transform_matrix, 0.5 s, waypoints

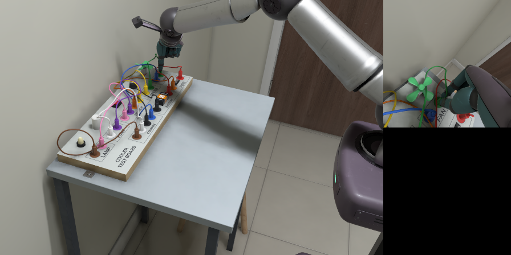R 720 -300 884, 15 3 -99, 26 -97 1, 0, tips 13 36 126, 17 51 125, 7 46 62, -10 43 55, -22 42 51. Base. Camera 288 787 1534, 22 -76 -61, -94 -32 7
matrix: 0.955 0.256 0.148 0.720 0.254 -0.967 0.031 -0.300 0.151 0.008 -0.989 0.884; gripper: 0.000; thumb: 0.013 0.036 0.126; index: 0.017 0.051 0.125; middle: 0.007 0.046 0.062; ring: -0.010 0.043 0.055; little: -0.022 0.042 0.051
base: 0.000 0.000 0.000

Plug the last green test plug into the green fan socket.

matrix: 0.958 0.253 0.135 0.719 0.251 -0.967 0.038 -0.299 0.140 -0.002 -0.990 0.881; thumb: 0.016 0.055 0.120; index: 0.019 0.037 0.120; ring: -0.010 0.042 0.056; little: -0.022 0.042 0.050
base: -0.001 0.000 0.000
